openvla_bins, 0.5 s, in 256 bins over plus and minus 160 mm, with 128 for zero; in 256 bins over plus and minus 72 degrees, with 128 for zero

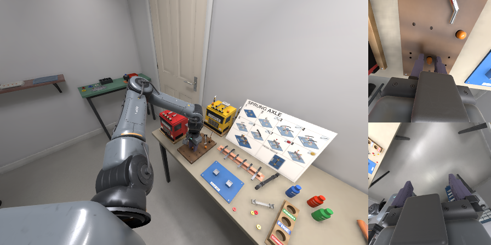R 291 314 -308, 0 77 63, 9 63 -77, 94. L 59 168 817, 0 77 63, 66 48 -58, 30. Base. Head 85 39. Camera 678, 0 -77 -63

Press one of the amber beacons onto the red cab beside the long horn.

128 128 128 128 128 128 255 128 129 128 128 128 128 1 128 128 128 128 128
